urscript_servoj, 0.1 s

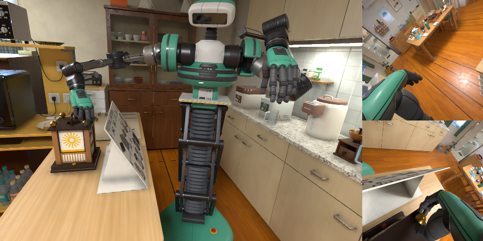R joints -34 78 29 91 103 -69 -60, 367 -504 1065, -8 -14 -99, 64 75 -16, 20, tips 15 27 124, 23 63 125, 7 63 125, -10 40 61, -21 40 55. L joints 61 33 -35 103 41 -103 37, 535 167 1268, 0 0 -100, -100 0 0, 96, tips 15 12 123, 21 -106 124, 4 -106 125, -13 -107 122, -28 -104 102. Torso joints 437. Base. Camera 1145 -35 1367, -95 -8 -32, -10 99 6
servoj([-0.5895, 1.3560, 0.5113, 1.5939, 1.7977, -1.2009, -1.0556]) # right
rq_move(201) # right
set_thumb([0.015, 0.027, 0.124]) # right
set_index([0.023, 0.063, 0.125]) # right
set_middle([0.007, 0.063, 0.125]) # right
set_ring([-0.010, 0.040, 0.061]) # right
set_little([-0.021, 0.040, 0.055]) # right
servoj([1.0692, 0.5701, -0.6136, 1.7955, 0.7146, -1.7941, 0.6537]) # left
rq_move(0) # left
set_thumb([0.015, 0.012, 0.123]) # left
set_index([0.021, -0.106, 0.124]) # left
set_middle([0.004, -0.106, 0.125]) # left
set_ring([-0.013, -0.107, 0.122]) # left
set_little([-0.028, -0.104, 0.102]) # left
set_torso([0.437])
set_base([0.000, 0.000, 0.0000])

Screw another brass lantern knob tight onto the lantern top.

servoj([-0.6112, 1.3142, 0.5556, 1.6363, 1.7179, -1.1729, -0.9027]) # right
rq_move(240) # right
set_thumb([0.016, 0.037, 0.121]) # right
set_index([0.023, 0.060, 0.124]) # right
set_middle([0.006, 0.059, 0.124]) # right
set_ring([-0.010, 0.040, 0.058]) # right
set_little([-0.021, 0.040, 0.053]) # right
set_base([0.000, 0.000, 0.0003])
